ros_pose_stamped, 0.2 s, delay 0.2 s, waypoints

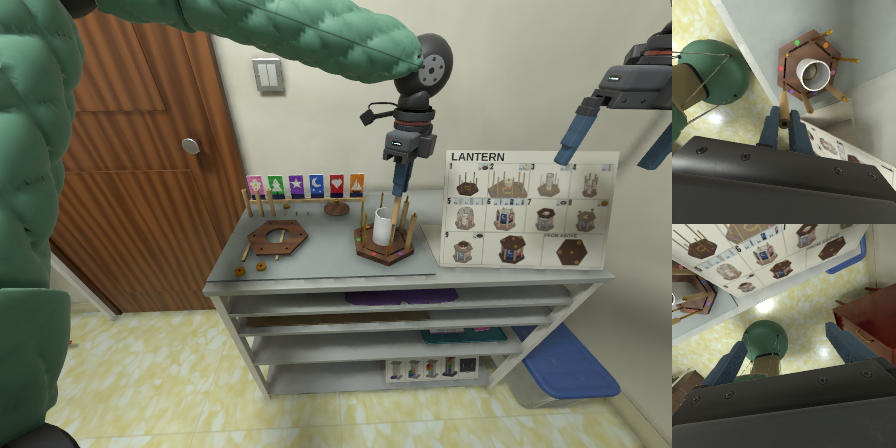R 561 -356 320, 0 0 -100, 0 -100 0, 110. L 595 -53 228, 0 0 -100, 88 -47 0, 14. Base. Camera 146 11 447, 80 13 -59, 16 -99 0
right_pose: {position: {x: 0.5611, y: -0.3558, z: 0.3205}, orientation: {x: 1.000, y: 0.000, z: -0.001, w: 0.000}}
right_gripper: {position: 0.1100}
left_pose: {position: {x: 0.5947, y: -0.0531, z: 0.2280}, orientation: {x: 0.858, y: 0.513, z: 0.001, w: 0.001}}
left_gripper: {position: 0.0142}
base: {forward: 0.0000, left: 0.0000, turn_left: 0.000}

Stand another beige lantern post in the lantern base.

right_pose: {position: {x: 0.5611, y: -0.3559, z: 0.3205}, orientation: {x: 1.000, y: 0.000, z: -0.001, w: 0.001}}
left_pose: {position: {x: 0.5947, y: -0.0527, z: 0.2238}, orientation: {x: 0.859, y: 0.513, z: -0.001, w: 0.001}}
left_gripper: {position: 0.0101}
base: {forward: -0.0007, left: -0.0002, turn_left: 0.000}
